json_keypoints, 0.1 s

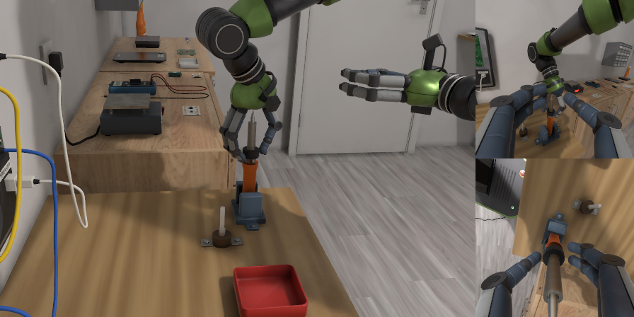R 518 -67 145, 0 0 -100, 86 52 0, 40, tips 0 -29 145, 12 28 147, -12 28 147. L 355 -5 307, 93 -37 1, -37 -93 0, 26, tips 0 22 145, 12 -21 146, -12 -21 146. Camera 543 773 491, 0 -92 -40, -100 -1 4
{"right": {"points": [517.1, -66.9, 265.0, 492.0, -82.2, 144.8, 543.2, -51.2, 145.1], "thumb": [0.0, -29.2, 145.0], "index": [11.5, 27.7, 146.7], "middle": [-11.5, 27.7, 146.5]}, "left": {"points": [243.8, 39.7, 306.6, 346.6, -26.3, 307.2, 363.6, 16.1, 307.4], "thumb": [0.0, 22.1, 145.2], "index": [11.5, -20.7, 146.1], "middle": [-11.5, -20.7, 146.1]}}

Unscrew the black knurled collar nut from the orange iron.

{"right": {"points": [516.9, -67.6, 265.1, 487.3, -66.8, 145.0, 547.3, -68.6, 145.2], "thumb": [0.0, -29.3, 145.0], "index": [11.5, 27.4, 146.8], "middle": [-11.5, 27.4, 146.6]}, "left": {"points": [243.6, 39.4, 306.5, 346.4, -26.6, 307.2, 363.5, 15.7, 307.4], "thumb": [0.0, 22.3, 145.3], "index": [11.5, -21.0, 146.2], "middle": [-11.5, -21.0, 146.2]}}
